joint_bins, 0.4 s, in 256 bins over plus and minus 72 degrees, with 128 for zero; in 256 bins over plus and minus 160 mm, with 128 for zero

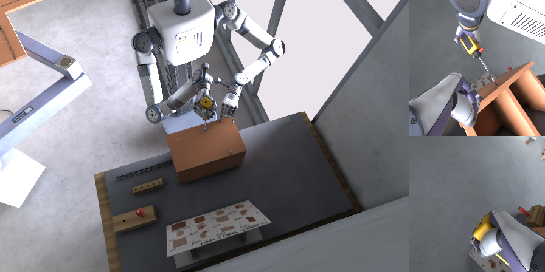R joints 43 13 -44 124 -47 -91 128, 581 -118 449, 97 23 8, 21 -96 18, 0, tips 24 50 101, 19 49 118, 6 30 85, -8 26 86, -23 38 100. L joints 46 41 -70 122 -16 -27 76, 514 -35 224, 50 -61 -61, -46 41 -79, 0, tips 21 -44 80, 17 -50 125, 6 -44 74, -10 -40 66, -22 -38 59. Torso joints 773. Base. Camera 1052 -410 1412, -38 20 -90, 46 89 0

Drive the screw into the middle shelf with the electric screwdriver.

128 128 128 128 128 128 128 0 128 128 128 128 128 128 128 128 128 128 128 128 128 128 128 128 128 128 128 128 128 128 0 128 128 128 129 129 127 128 128 128 128 128 128 128 128 128 128 128 128 128
